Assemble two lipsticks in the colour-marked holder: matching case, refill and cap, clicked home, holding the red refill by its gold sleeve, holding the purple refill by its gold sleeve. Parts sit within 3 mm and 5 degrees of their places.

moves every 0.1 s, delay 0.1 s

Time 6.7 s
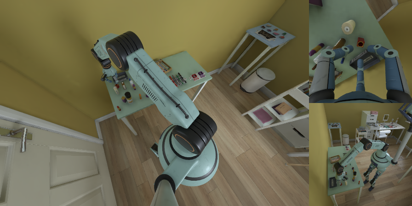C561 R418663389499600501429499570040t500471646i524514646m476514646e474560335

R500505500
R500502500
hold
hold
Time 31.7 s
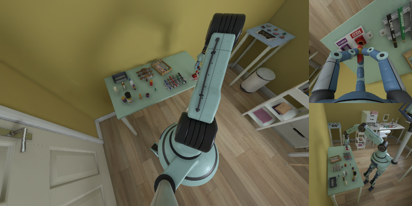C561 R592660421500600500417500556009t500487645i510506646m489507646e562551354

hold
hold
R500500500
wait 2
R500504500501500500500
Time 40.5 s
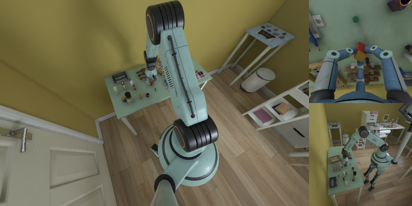C561 R492673398500600500401500515023t500482647i518510647m483510647e508541346

Rt500528482i463479470m537479470
Rt500530480i460478465m540478465
Rt500525483
Rt500515490i459486465m541487466
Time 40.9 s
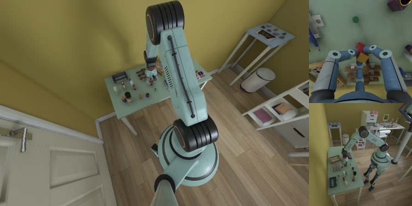C561 R492673398500600500401500515005t500501636i515499644m485499644e508541346

Rt500504500i469492475m531492476
Rt500500504i473495481m526496482
Rt500481517i504513510m495514511
Rt500485516i503512508m497513509
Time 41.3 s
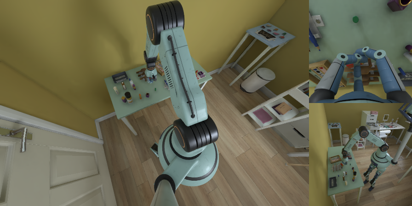C561 R492673398500600500401500515004t500511631i505492639m495491639e508541346

Ri500510506m500511506
R500496500i495505502m505505502
R500494500t500491506i493504499m506504499
Ri494504499m506505499
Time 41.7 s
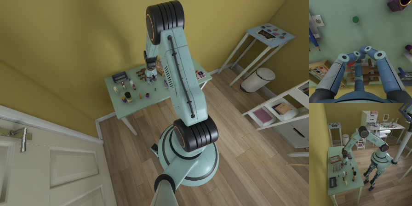C561 R492672398500600500401500515002t500505641i511499648m489498647e508541346

Rt500491506i495505499m505505499
Rt500492505i494504498m506504498
hold
Rm507504498
Rt500493505i493503498m508503498
Ri492503498
hold
Rt500492505i493503499m507504499
Rt500491505i494503499m506504499
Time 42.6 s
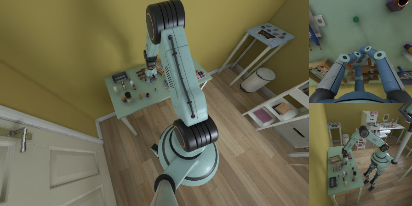C561 R492672398500600500401500515002t500505641i511500648m489499648e508540346

Ri495504499
Rt500491505m505505499
hold
Rm506504499
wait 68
R501500502500496500500t500490506i497502499m503502499
R501500504500492500500t500480507i505507500m495507500
R502499506500489500500t500467506i515513500m484513500
R503499508500486500500t500466504i519515499m481515499
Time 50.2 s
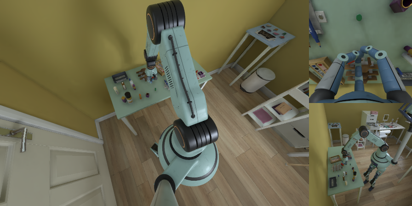C561 R493672400500600500400500502025t500481647i519508647m480507647e509541346

R503499509500483500500t500479499i514512499m486513499
R503499510500481500500
R504499510500480500500
R504499511500481500500t500498500
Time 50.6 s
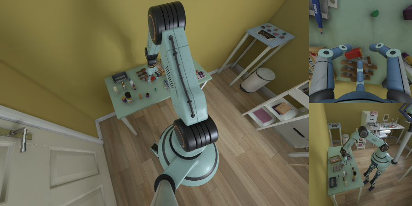C561 R494671404500600500404500473052t500466646i530517647m470517646e510543348

R503499509500484500500
R502499507501487500500
R501500505501491500500
R500500503500495500500
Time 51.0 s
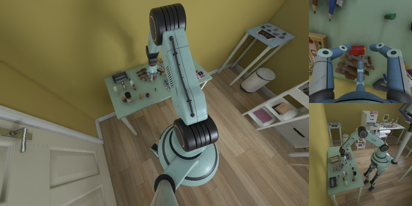C561 R495671407500600500410500457053t500465646i530517647m470517646e510544349

R500500501
hold
hold
R499505499502499502500
R499511498503498505500
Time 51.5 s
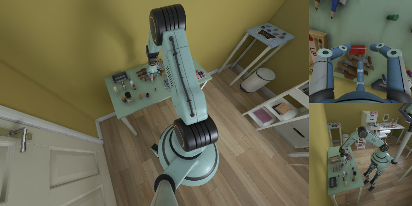C561 R495671407499600500410500456053t500465646i530517647m470517646e511544349

R500517497503498505500
R501519498503499504500
R502516498501499501500
R504510498
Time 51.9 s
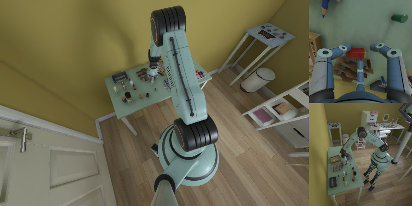C561 R495678406493600504411496454053t500465646i530517647m470517646e511547351

R507504497499500498500
R510500495498500496500
R510499495497500496500
R509500496498500496500
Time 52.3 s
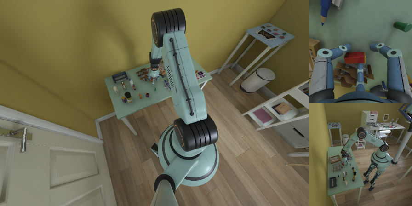C561 R499680404498600502411499454053t500465646i530517647m470517646e512547352

R506500497
R502500498499500499500
hold
hold
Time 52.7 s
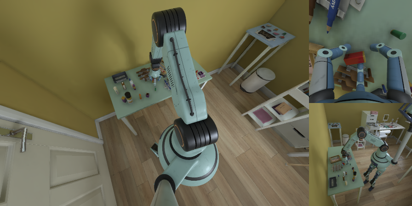C561 R500680403500600500411500454053t500465646i530517647m470517646e512547352

hold
R500498500501499497500
R499495501503497494500
R497493501505495491500
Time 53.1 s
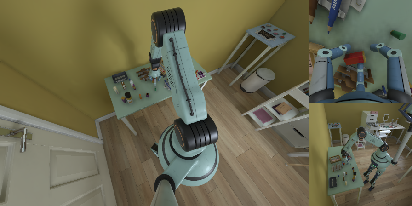C561 R500679403504600502413505452053t500465646i530517647m470517646e510546351

R497492500506493490500
R496491500508491489500
R496490502509489489500t500504500i497498500m503498500
R497492502508487490500t500508498i489494497m511494497
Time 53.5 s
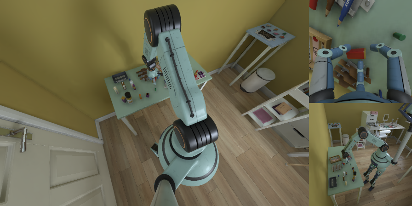C561 R499675404518597515422523442052t500466646i530517647m470517646e505543347

R497494502507485490500t500503500i497499500m503499500
R497497502506485489500t500509498i488493496m512494496
R498499502506486489500t500498501i503502501m497502501
R498502501507487489500
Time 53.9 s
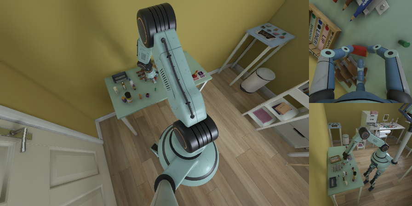C561 R498673405528592529440540430033t500474645i520512644m480512644e500542344

R498504501508487489500
R498506500510487490500
R498507500512488492500
R499508500512488494500
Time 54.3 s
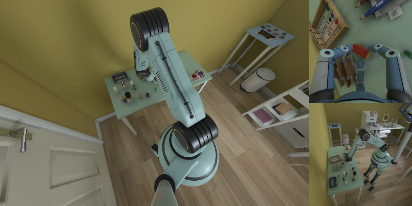C561 R498676406533580550463559428045t500469646i526515646m474515646e495545343

R499508500512488496500
R499507501510490499500
R499506500508492500500
R499504500506494501500
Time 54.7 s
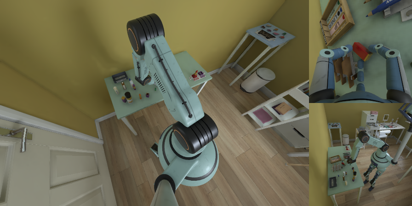C561 R497679406527572564474569433045t500469646i526516646m474515646e492549344

R499502500504496501500
R500501500
hold
R500501500500499500500
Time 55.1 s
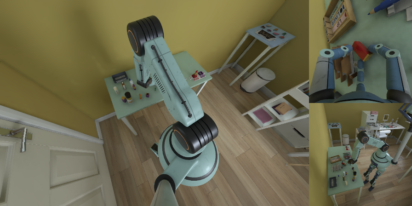C561 R497679406525571566475571434045t500469646i526516646m474515646e492550344

hold
R501500500
hold
hold
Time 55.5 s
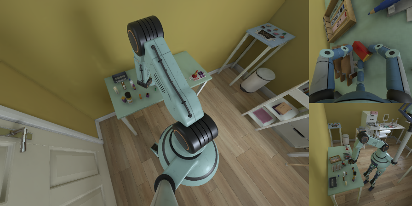C561 R497679406524571566476571434045t500469646i526515646m474515646e493550344

hold
R501500500
R502500499t500504500i497498500m503498500
hold
R501500500t500504500i497498500m503498500
Rt500504500i497498500m503498500
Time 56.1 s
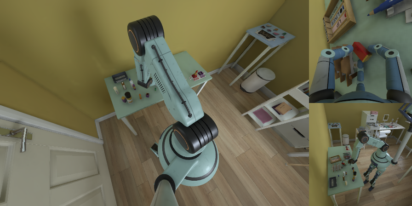C561 R498679406524571566476571434039t500473646i524514646m476514646e493550345

Rt500504500i497498500m503498500
Rt500504500i497498500m503498500
Rt500504500i497498500m503498500
Rt500504500i497498500m503498500
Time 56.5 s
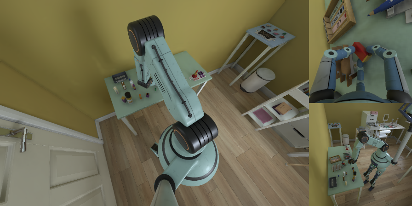C561 R498679406524571566476571434030t500478646i520512646m480511646e493550345

Rt500504500i496498500m504498500
Rt500504500
Rt500504500i501501500m499501500
Rt500504500i501501500m499501500
